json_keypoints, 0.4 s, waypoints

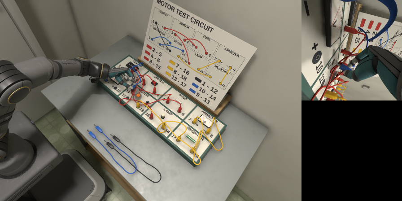R 561 -121 75, 7 -86 -51, 99 0 14, 2, tips 13 28 104, 14 48 106, 5 37 53. Base. Camera 219 -493 744, 42 33 -84, 67 -74 4
{"arm": {"points": [552.5, -18.4, 136.3, 550.0, -121.2, 73.5, 571.8, -121.3, 76.7], "thumb": [13.2, 27.9, 104.3], "index": [14.1, 47.7, 105.6], "middle": [5.5, 37.4, 53.0]}, "base": [0.0, 0.0, 0.000]}

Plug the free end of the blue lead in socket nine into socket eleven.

{"arm": {"points": [557.3, -16.8, 129.7, 553.1, -120.8, 69.2, 573.0, -120.8, 71.1], "thumb": [14.1, 37.6, 101.4], "index": [15.4, 37.8, 102.2], "middle": [5.5, 37.5, 52.9]}, "base": [0.0, 0.2, 0.000]}
